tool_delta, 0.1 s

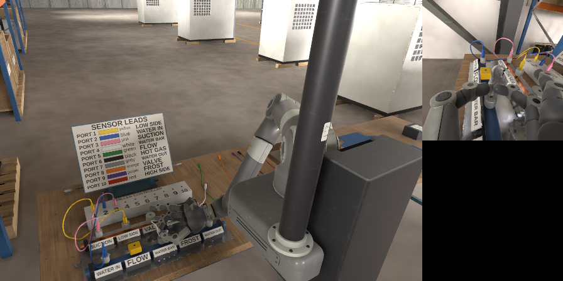R -159 796 829, -93 27 -25, -27 -5 96, 5, tips 0 -17 159, 30 94 176, 0 11 162, -30 94 177. Base. Camera 898, 1 45 89, 100 -3 0

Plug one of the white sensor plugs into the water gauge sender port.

R494500497500499500495t500513492i500500500m500480487r500500500 B500500500
